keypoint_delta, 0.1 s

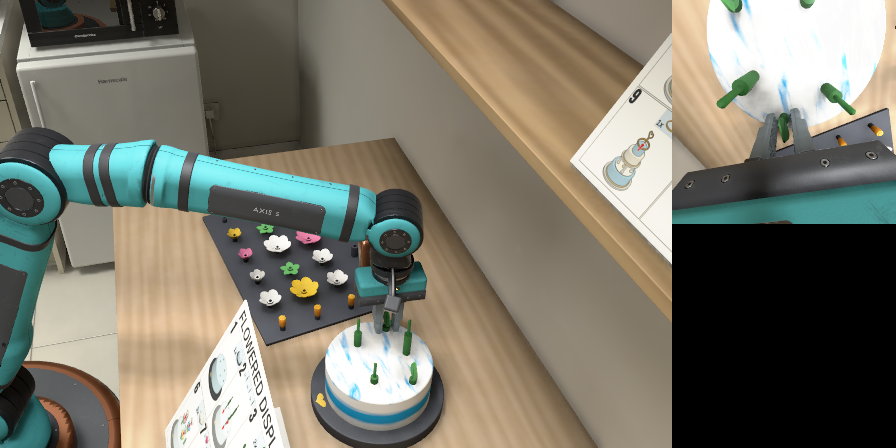R 100 876 855, 0 100 2, -98 0 -18, 19. Camera 982, 1 61 79, 100 -1 0

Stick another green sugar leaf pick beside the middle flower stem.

R501499500507501501493501498
